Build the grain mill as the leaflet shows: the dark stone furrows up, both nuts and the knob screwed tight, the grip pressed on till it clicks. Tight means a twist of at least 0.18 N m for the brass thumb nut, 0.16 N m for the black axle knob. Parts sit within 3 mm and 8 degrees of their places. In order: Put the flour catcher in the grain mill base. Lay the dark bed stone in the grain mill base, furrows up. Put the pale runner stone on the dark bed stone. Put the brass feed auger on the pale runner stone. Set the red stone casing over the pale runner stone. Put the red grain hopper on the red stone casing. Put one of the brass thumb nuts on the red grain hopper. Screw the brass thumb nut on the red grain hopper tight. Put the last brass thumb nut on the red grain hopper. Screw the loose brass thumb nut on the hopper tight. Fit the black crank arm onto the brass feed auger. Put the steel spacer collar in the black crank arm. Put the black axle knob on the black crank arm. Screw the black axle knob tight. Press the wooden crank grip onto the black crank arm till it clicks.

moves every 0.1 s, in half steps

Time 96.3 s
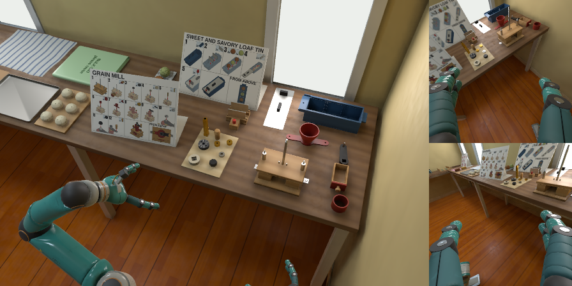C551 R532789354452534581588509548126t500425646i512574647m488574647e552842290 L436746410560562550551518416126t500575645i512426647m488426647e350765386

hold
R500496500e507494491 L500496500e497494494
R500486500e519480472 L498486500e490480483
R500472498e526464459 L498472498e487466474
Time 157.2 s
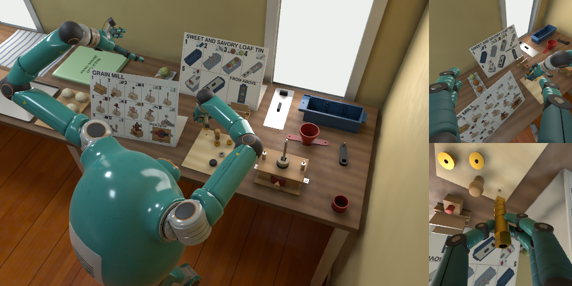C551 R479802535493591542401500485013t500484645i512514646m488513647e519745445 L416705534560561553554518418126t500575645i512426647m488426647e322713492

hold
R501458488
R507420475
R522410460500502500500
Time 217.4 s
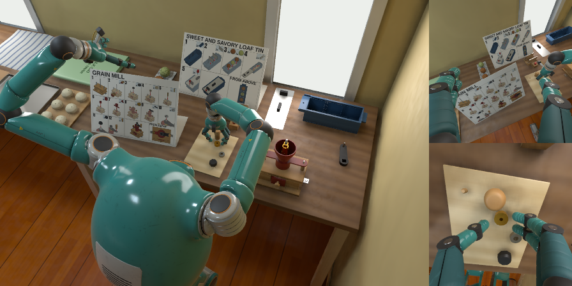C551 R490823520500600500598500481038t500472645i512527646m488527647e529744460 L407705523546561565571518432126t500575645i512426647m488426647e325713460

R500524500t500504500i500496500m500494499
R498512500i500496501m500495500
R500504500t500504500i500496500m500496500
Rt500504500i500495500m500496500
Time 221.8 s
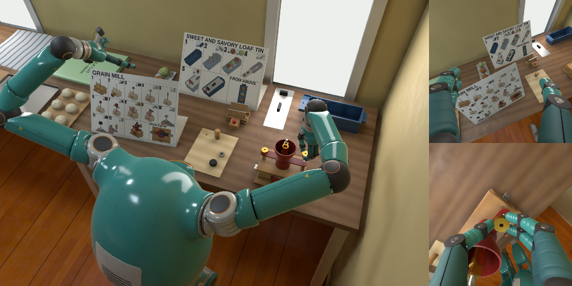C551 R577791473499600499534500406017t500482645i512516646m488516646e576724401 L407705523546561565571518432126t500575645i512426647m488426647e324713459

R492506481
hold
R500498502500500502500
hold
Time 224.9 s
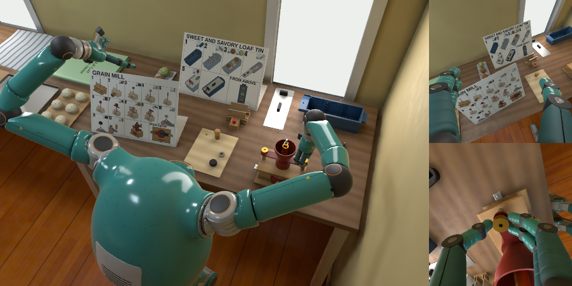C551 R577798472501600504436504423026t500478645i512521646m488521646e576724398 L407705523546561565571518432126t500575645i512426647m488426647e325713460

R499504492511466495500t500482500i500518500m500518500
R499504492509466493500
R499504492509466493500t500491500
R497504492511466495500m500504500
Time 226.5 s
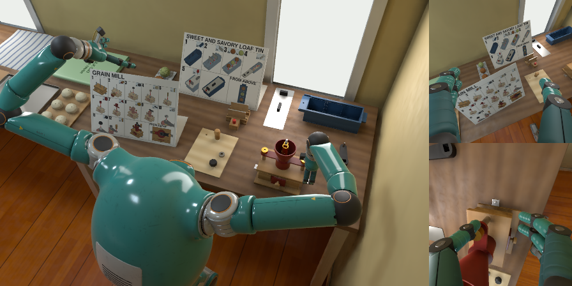C551 R579799459505598521480522404061t500459646i512538646m488538646e577723376 L407705523546561565571519432126t500575645i512426647m488426647e325713459

R463500492t500508500
R457502506
R464502518
R479500526t500497500
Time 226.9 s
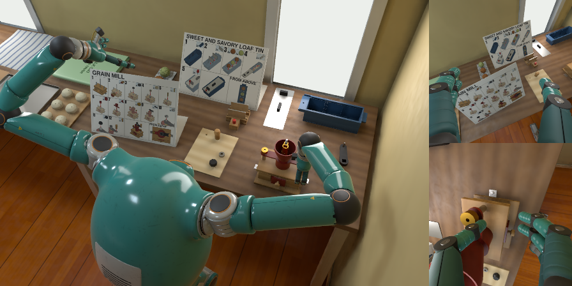C551 R571800461504598521481521404052t500469645i512538646m488538646e577723376 L406705523546561565571518432126t500575645i512426647m488426647e324713459

R493500527t500494500
R505500529t500491501
R517500528t500489501
R528500521t500488501
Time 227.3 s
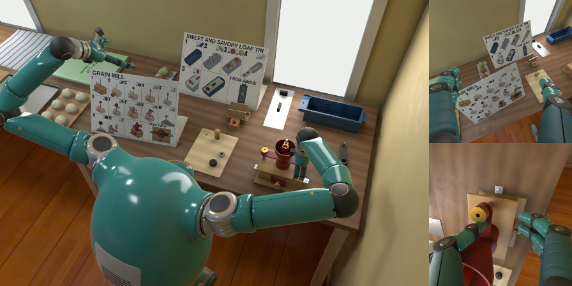C551 R571800466504598521483521404056t500465645i512538646m488538646e577724382 L406705523546561565571518432126t500575645i512426647m488426647e324713459

R539500510t500488501
R539500494t500493500
R532500485t500498500
R518500480t500501500
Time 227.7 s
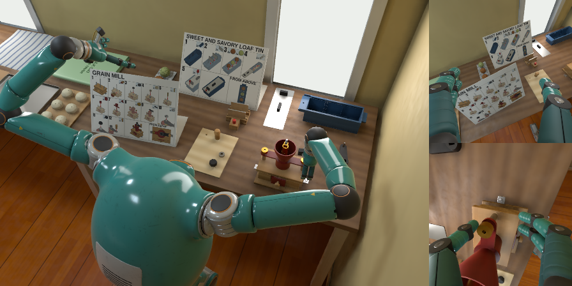C551 R579800465504598521482521404066t500454646i512538646m488538646e578724381 L407705523546561565571519432126t500575645i512426647m488426647e325713459

R509500475t500503500
R497500474t500505500
R487500474t500506500
R474502481t500508499
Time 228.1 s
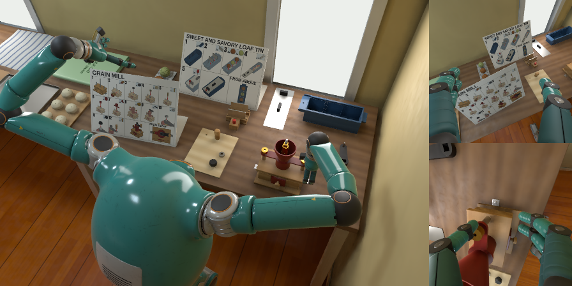C551 R579800460505598521481522404067t500454646i512538646m488538646e577724376 L407705523546561565571519432126t500575645i512426647m488426647e324713459

R463500490t500509499
R455500505t500508499
R454502519t500505500
R475500528t500499501e501492530
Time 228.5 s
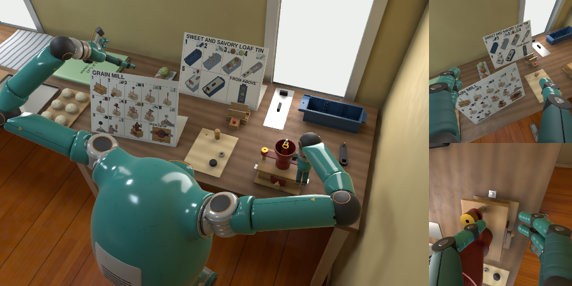C551 R572800460504598521481521404053t500468644i512538646m488538646e577724376 L406705523546561565571518432126t500575645i512426647m488426647e324713459

R489500531t500496501e500492534
R503500530t500493501e501498530
R515500528t500490502e504508523
R528500521t500488502e503506514
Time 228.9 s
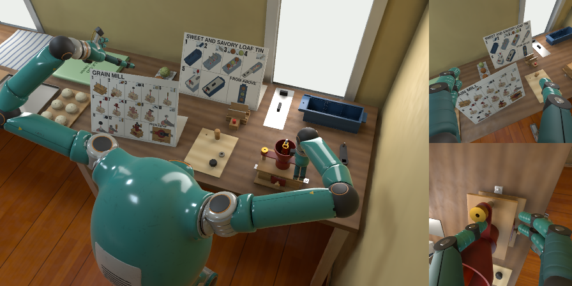C551 R571800466503598521483521404053t500467645i512538646m488538646e577723382 L406705523546561565571518432126t500575645i512426647m488426647e324713459

R539500512t500487501e501504508
R545498497t500491500
R534502483
R518502478t500500501
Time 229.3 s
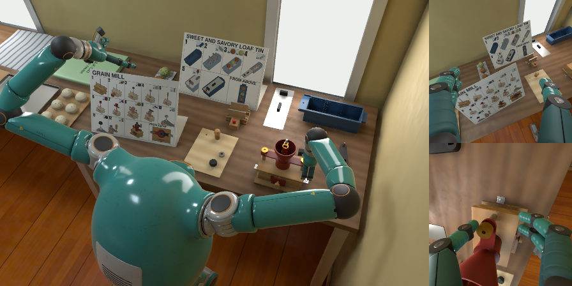C551 R579800464504598521482521404066t500454646i512538646m488538646e578724381 L407705523546561565571519432126t500575645i512426647m488426647e325713460

R506498477t500503500
R495500475t500504500
R487500474t500506499
R474500481t500509499
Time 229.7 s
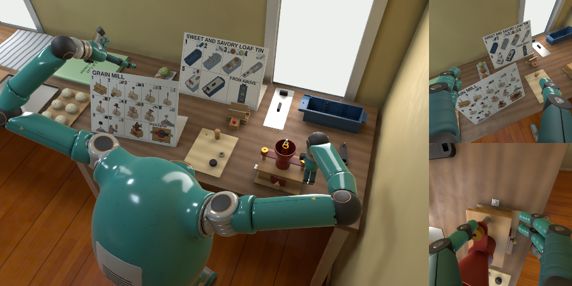C551 R579800459505598521480521404067t500454646i512538646m488538646e577723376 L407705523546561565571519432126t500575645i512426647m488426647e325713460

R463500490t500511499
R455500505t500509500
R454500519t500505500
R475500530
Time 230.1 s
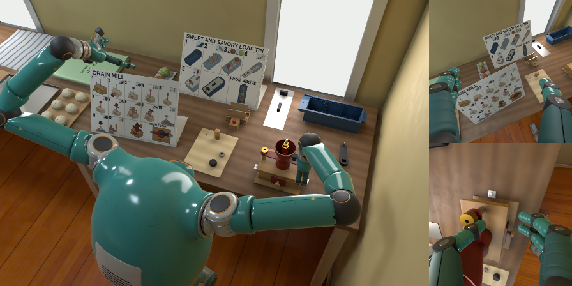C551 R572800460504598521481521404053t500468645i512538646m488538646e577723376 L406705523546561565571518432126t500575645i512426647m488426647e325713460

R491500531t500496501
R505500531t500493501
R515500528t500490501
R528500523t500488501
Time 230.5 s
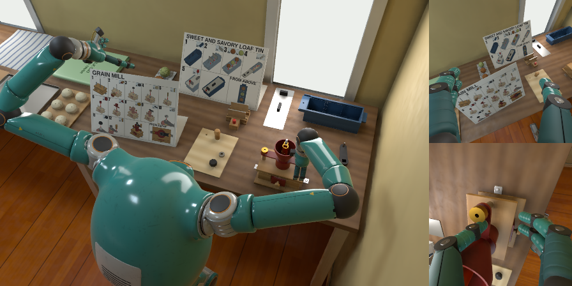C551 R571800465504598521482521404050t500470644i512538646m488538646e577724382 L406705523546561565571518432126t500575645i512426647m488426647e325713460

R537500514t500486502
R536500506t500489501
hold
Rt500501500
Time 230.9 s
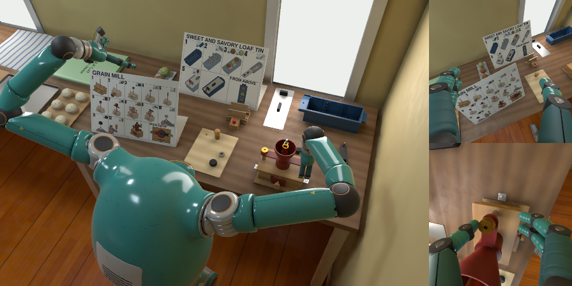C551 R576800466504598521482521404065t500455646i512538646m488538646e578724383 L407705523546561565571519432126t500575645i512426647m488426647e325713460

Rt500504500
Rt500505500
Rt500505499
R500502500t500505499
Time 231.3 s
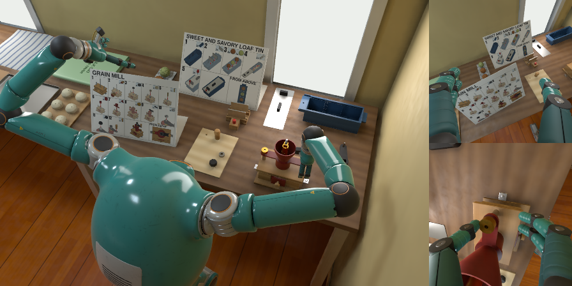C551 R576800467504598521482521404062t500458645i512538646m488538646e578724383 L407705523546561565571518432126t500575645i512426647m488426647e325713460

Rt500505499
R498502498t500505500
Rt500505500
Rt500506500
hold
R505502494
R515502488
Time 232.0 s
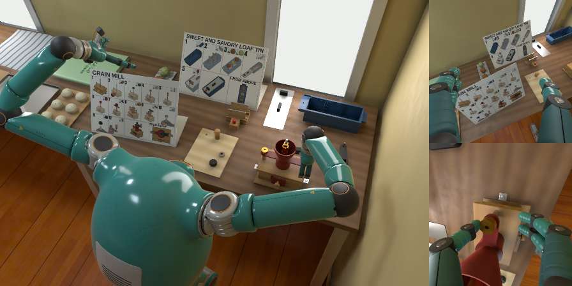C551 R577800467504598521482522404061t500459646i512538646m488538646e578724383 L407705523546561565571518432126t500575645i512426647m488426647e325713460

R520502478t500506499
R515500471t500507499
R503500468
R489500469
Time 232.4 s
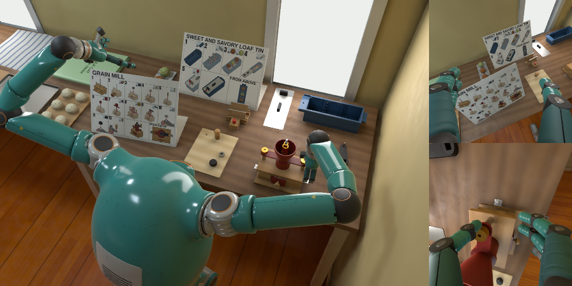C551 R580800461505598521481521404060t500460645i512538646m488538646e577724378 L407705523546561565571519432126t500575645i512426647m488426647e325713460

R476500475t500508499
R467500487
R462500500t500503500
R467500513t500498501e500492516
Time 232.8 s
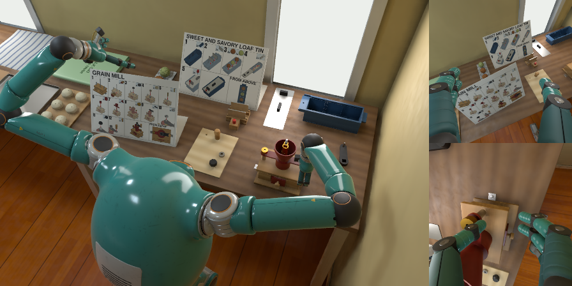C551 R574800459504598521481521404052t500468644i512538646m488538646e577724375 L406705523546561565571518432126t500575645i512426647m488426647e325713460

R478500520t500496501
R487500525t500494501
R497500528t500492501
R511500529t500490501
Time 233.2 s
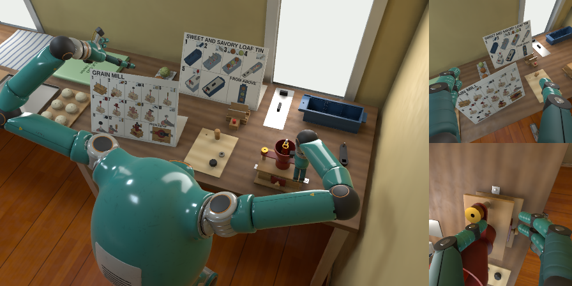C551 R571800464504598521482521404052t500469645i512538646m488538646e577723380 L406705523546561565571518432126t500575645i512426647m488426647e325713460

R524500525t500488501
R535500516t500488501
R540502502t500491500
R533502489t500497500
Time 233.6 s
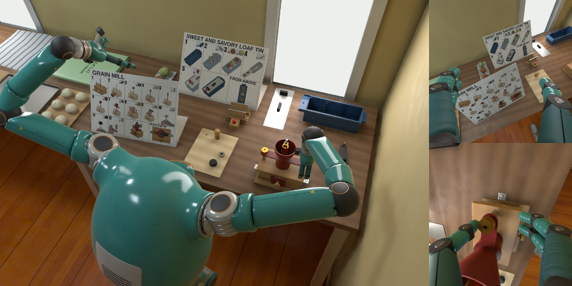C551 R577801466504598521482521404065t500455646i512538646m488538646e578724383 L407705523546561565571518432126t500575645i512426647m488426647e325713460

R522500482t500502500
R513498475t500505500
R503500472t500506500
R491502473t500507500
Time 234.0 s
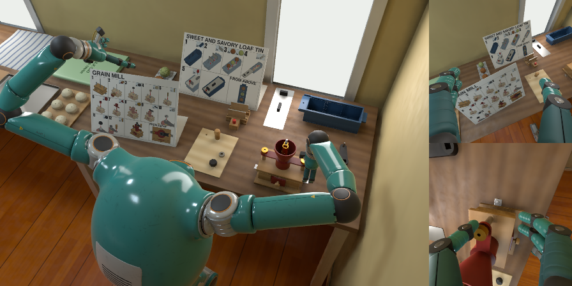C551 R580800462505598521481522404066t500455646i512538646m488538646e577724378 L407705523546561565571518432126t500575645i512426647m488426647e325713460

R478502478t500508500
R467500485t500510499
R458500498t500509499
R454500513
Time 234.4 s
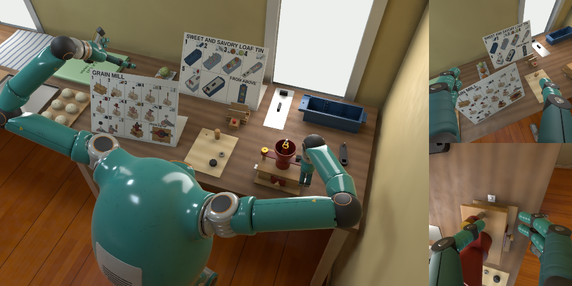C551 R574801459504598521480521404054t500466645i512538646m488538646e577724375 L407705523546561565571519432126t500575645i512426647m488426647e325713460

R469500525t500499500
R485500529t500496501
R499500528t500494501
R511500527t500492501
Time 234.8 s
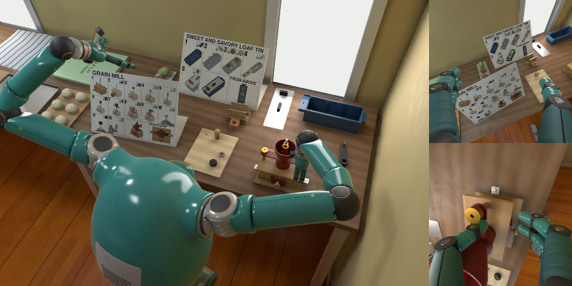C551 R571801463504598520482521404049t500472644i512538646m488538646e577724380 L406705523546561565571519432126t500575645i512426647m488426647e325713460

R515500532500500500500t500488502
R514498540t500483503
R518498538496492500500t500479503e498494540
R519496526488474501500t500484501e498496542
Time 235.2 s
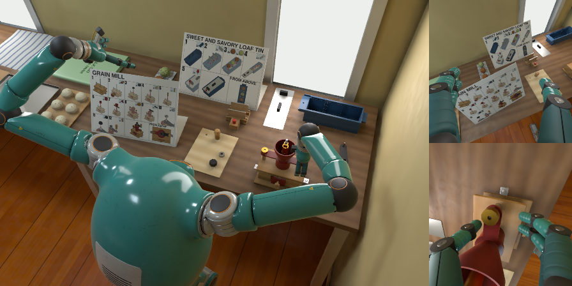C551 R573800470503598518487518402064t500457646i512538646m488538646e578724386 L407705523546561565571519432126t500575645i512426647m488426647e325713459

R514492516482458500500t500510500i500492500m500492500
R511494511480454500500t500510499i500488500m500488500
R513492513480454500500t500511499i500488500m500488500
R515494514480454500500t500507499i500495500m500495500
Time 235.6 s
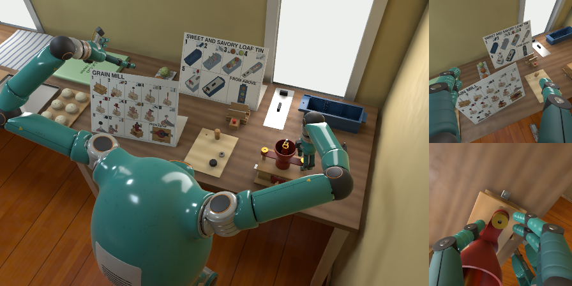C551 R576799472499600503521503402043t500467645i512527646m488527647e577725396 L406705523546561565571519432126t500575645i512426647m488426647e325713460

R511496509486464501500t500505500i500497500m500497500
R504498504494482501500t500505500i500498500
R500500500498496500500t500505500
Rt500502500i500498500m500497500
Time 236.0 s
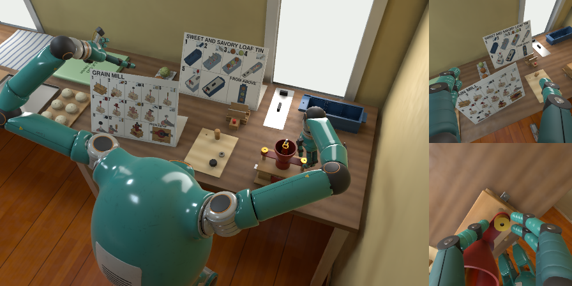C551 R577798473499600498533499406035t500473645i512525646m488525647e576726401 L407705523546561565571519432126t500575645i512426647m488426647e325713460

Rt500508498i500493498m500492498
R502502500t500505500i500495500m500495500
Rm500496500
Rt500502501i500497501m500502501
Rt500504500i500496500
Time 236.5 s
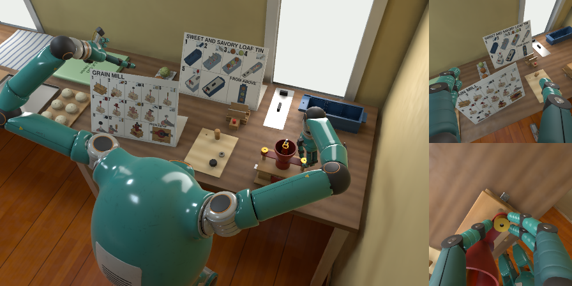C551 R577798473499600498533499406025t500478645i512520646m488520646e576726401 L407705523546561565571518432126t500575645i512426647m488426647e325713460

Rt500504500i500496500
Rt500504500i500495500
Rt500500501i500499500m500499500
Rt500507497i500494498m500493498
Rt500512495i500490496m500489497
Rt500513494m500490497
